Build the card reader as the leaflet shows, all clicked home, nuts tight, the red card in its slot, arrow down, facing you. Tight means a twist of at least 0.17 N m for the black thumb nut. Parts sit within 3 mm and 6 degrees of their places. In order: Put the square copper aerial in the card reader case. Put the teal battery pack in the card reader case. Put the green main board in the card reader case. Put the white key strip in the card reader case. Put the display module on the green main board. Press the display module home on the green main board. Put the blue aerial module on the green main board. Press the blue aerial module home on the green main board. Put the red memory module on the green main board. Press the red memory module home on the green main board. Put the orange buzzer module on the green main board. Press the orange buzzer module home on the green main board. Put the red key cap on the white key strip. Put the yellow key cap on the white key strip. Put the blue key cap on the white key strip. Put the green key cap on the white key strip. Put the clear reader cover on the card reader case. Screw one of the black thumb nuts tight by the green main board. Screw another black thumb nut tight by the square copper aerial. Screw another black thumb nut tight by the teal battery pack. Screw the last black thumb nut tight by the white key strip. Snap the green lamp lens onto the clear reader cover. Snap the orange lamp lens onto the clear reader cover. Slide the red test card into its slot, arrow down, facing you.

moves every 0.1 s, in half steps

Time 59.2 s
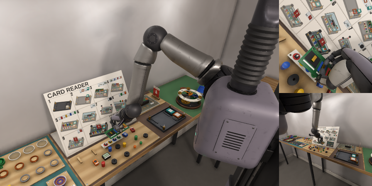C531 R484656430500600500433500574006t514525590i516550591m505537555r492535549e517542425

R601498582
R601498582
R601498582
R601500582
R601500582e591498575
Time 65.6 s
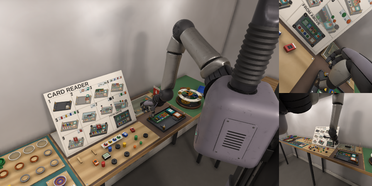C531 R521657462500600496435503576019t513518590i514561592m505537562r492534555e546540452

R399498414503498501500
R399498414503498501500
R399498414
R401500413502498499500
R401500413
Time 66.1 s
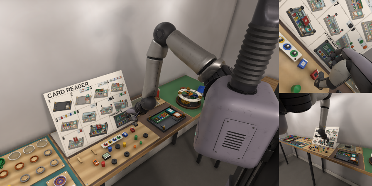C531 R499657444500600498434501575019t513518590i514561592m505537562r492534555e526541437

R402504417502498499500e438512417
R407512419
R425526434
R449540454503500501500
R473542475
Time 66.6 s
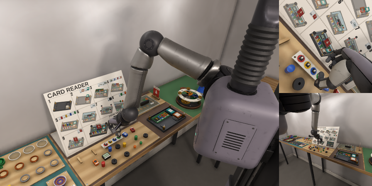C531 R479660427500600499433501574019t513518590i514561592m505537562r492534555e514546421

R490528489
hold
hold
hold
hold
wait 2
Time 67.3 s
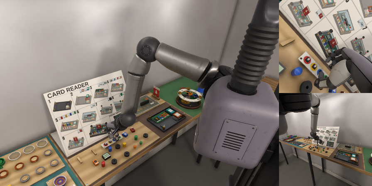C531 R477665425500600500433500574019t513518590i514561592m505537562r492534555e512550420

R502498499
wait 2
R502508499t500499500i500501500
R502520499
R502530499
R502530499
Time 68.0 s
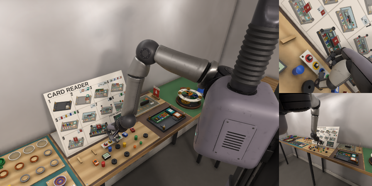C531 R477669425500600500433500574020t513517590i514562592m505537562r492534555e512553420

R502528499
R502522499
hold
hold
hold
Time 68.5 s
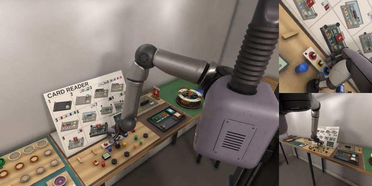C531 R477672426500600500433500574020t513517590i514562592m505537562r492534555e511557420

hold
hold
hold
R499500496t501499501
hold
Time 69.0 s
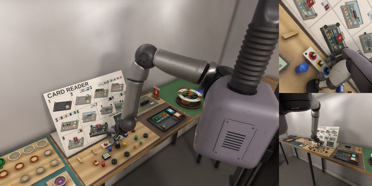C531 R477672426500600500433500574020t513517591i514562592m505537562r492534555e511557420

hold
hold
hold
hold
Rt501504500i501496500
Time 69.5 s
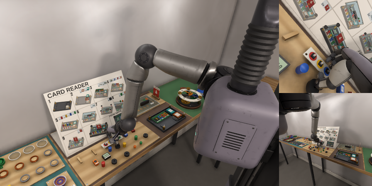C531 R477672425500600500433500574020t514517591i514562592m505537562r492534555e511557420

Rt501505500i501495500
Ri500495500
Ri500495500
R501502497500500500500t500499499i500499499
Rt500501498i501497498m500500498r500500499
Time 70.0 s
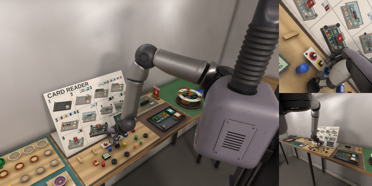C531 R477672425500600500433500574015t514519591i514558591m505537562r492534555e511557420

R501498497t500503498i501496498m500500497r500500497
R502484499
R502464499m500500497
R505438503m500500497r500500498
R515420508t500503499r500500498
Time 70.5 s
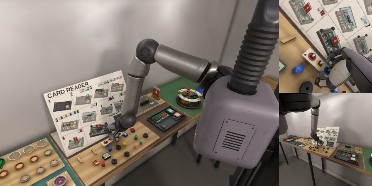C531 R477666426500600500433500574015t514520590i514558591m505537558r492534552e512552420

R546424525m500500497r500500498
R577442541
R603468556m500500498r500501498
R613486561
R618496564e565494588
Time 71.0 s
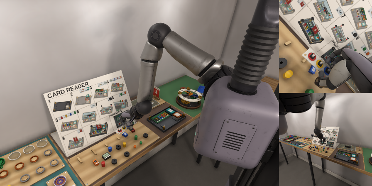C531 R493656435500600500433500574015t514520591i514558591m505537555r492534549e521540431

R618498564
R618498564
R620498563
R620498563
R620500561
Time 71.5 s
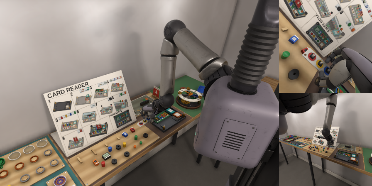C531 R522656451500600500433500574015t514520591i514558591m505537555r492535549e538540448

R618500562
R618500562
R618504562
R613512559
R590536548
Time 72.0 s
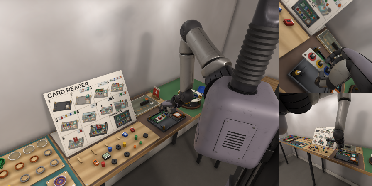C531 R547657464500600500433500574015t514520591i514558591m505537555r492535549e556540457

R563556531
R534564518
R515554508
R503534501
hold
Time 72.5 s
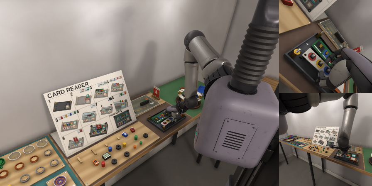C531 R553669468500600500433500574015t514520591i514558591m505537555r492535549e564552462

hold
R499498498
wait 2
R499500498497500505500
R499500498495500510500
R502502499492500513500
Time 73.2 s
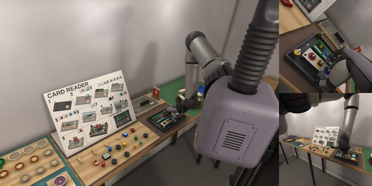C531 R553669468498600499433499574015t514520591i514558591m505537555r492535549e566553463

R502502499491500511500
R500504500492500509500
R499506498e522510503
R499508498
R501508497
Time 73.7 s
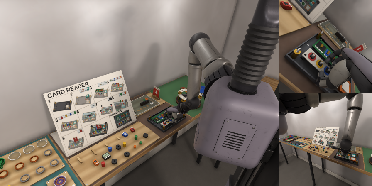C531 R553670467492599494433499574015t514520591i514558591m505537555r492535549e571554464

R499508498
R499508498
R499508498
R499508498
hold
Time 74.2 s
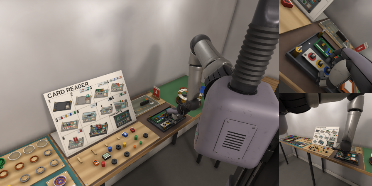C531 R553672467492599494433499574015t514520591i514558591m505537555r492535549e572556464

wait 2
Rt500502499r500501499
Rt500501500i500499500r500501500
Rt500499500i500501500r500499500
Rt500498500i500502500r500499501
hold
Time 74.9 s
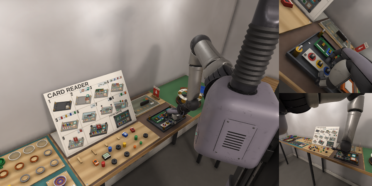C531 R553673467492599494433499574016t514519590i514559591m505537555r492534549e572557464

Rt500498500
R499496498
R499486498
R499470498
R497454499i500501500m500500503r500500503
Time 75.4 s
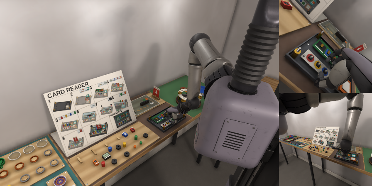C531 R553670467492599494433499574018t514518590i514560591m505537555r492534549e571555464

R497442499m500500505r500499504
R499436498i499501500m500500505r500499505
R502438499m500500505
R502456499r500500502
hold
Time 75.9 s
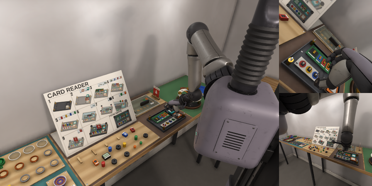C531 R553658468492599494433499574018t514518590i514561591m505536562r492533555e564543460

hold
Rr500500501
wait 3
R497500497
hold
hold
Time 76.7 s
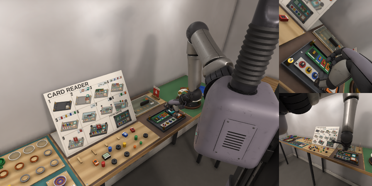C531 R553658467492599494433499574018t514518590i514561591m505536562r492533556e564542459

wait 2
Rt500499503i499503504
Rt500491510i498511511
Rt501480513i499521512
Rt501475509i500521508
Rt499481504i501516502
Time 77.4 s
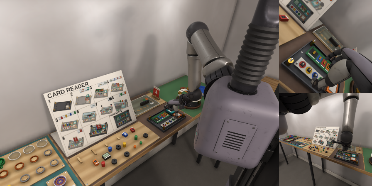C531 R553658467492599494433499574046t515500604i512582604m505536562r492533556e564542459

hold
Rt498496499
hold
R494498496t499507501i500496501
R476494479t500516501i500488501
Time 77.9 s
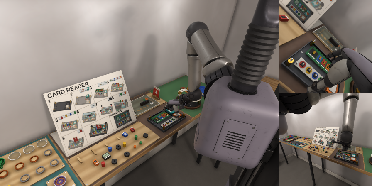C531 R553658467492599494433499574058t513491603i513587605m505536562r492533556e564542459

R452492459t500516501i500488501
R425492439502500499500t500512500i500491499
R407496426503500497500t500512500i500491499
R399498418t500508500i500489500
R397498414503500497500t500506500i500488500
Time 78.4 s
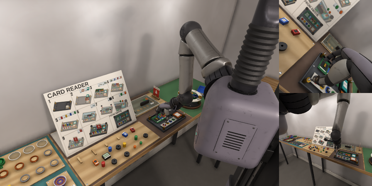C531 R537657455493600495433499574028t513512605i513569605m505536562r492533556e555542457

R397498412501500497500i500495500
R397498412503500497500t500502500i500496500
R396498411t500503500
R394500411501500497500t500501500
R394498411501500496500t500505499i500494499m500500499r500500498
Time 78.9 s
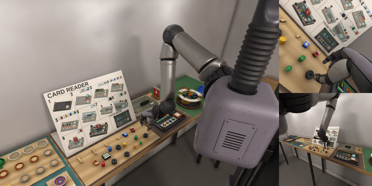C531 R515657437495600497433499574021t513516605i513562605m505536562r492533556e536545448

R396498411t500501500i500498500m500500501r500501500
R396498411503500497500t500506499i500494499m500500499r500500499
R397500412503500497500t500500501i500502500m500500501r500500501e435508425
R397498412
R397498412501500497500t500498500
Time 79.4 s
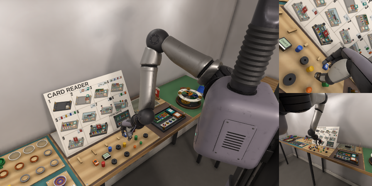C531 R492657418498600499433499574017t513519605i513559605m505536562r492534555e520546432

R401502413501500497500t500499500
R407508419501500497500
R428522436
R450532458
R475528477
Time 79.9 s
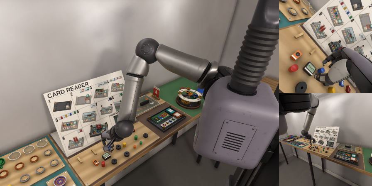C531 R475660404500600500433500574018t513518605i513560605m505536563r492534556e511552417

R490516491
hold
hold
hold
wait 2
R503498501
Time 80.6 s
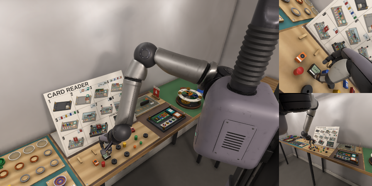C531 R473663402500600500433500574018t512518605i513560605m505536563r492534556e510554416

hold
R503498501
hold
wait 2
R501510497
R503520497
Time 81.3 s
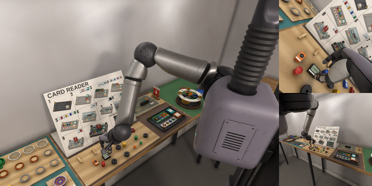C531 R473663402500600500433500574018t512518605i513560605m505536563r492534556e510554416

R504530499
R502530499
R502528499
R501522497
R501514497502500499500
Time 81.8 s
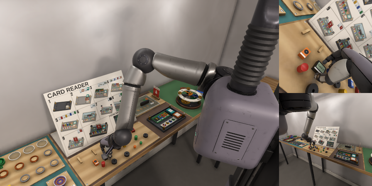C531 R473669402500600500433500574018t512518605i513560605m505536563r492534556e509560415

hold
hold
hold
Rt500505500i500497501
Rt500506500
